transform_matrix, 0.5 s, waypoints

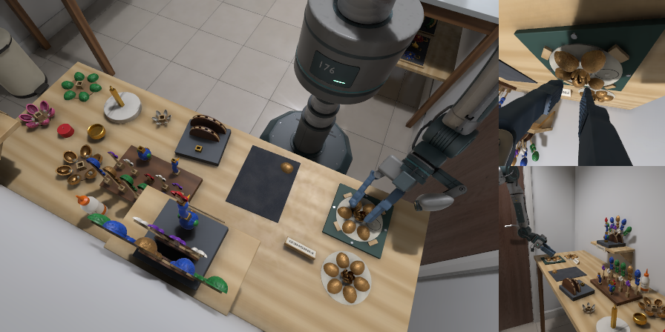R 557 251 54, 74 -23 -63, 32 95 3, 33. Base. Camera 872 79 699, -40 -20 -89, -49 87 3
matrix: -0.594 0.319 0.739 0.557 0.224 0.947 -0.229 0.251 -0.773 0.029 -0.634 0.054; gripper: 0.033
base: 0.000 0.000 0.000

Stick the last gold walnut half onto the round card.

matrix: -0.396 0.771 0.499 0.547 0.557 0.634 -0.537 0.143 -0.730 0.065 -0.681 0.057; gripper: 0.032
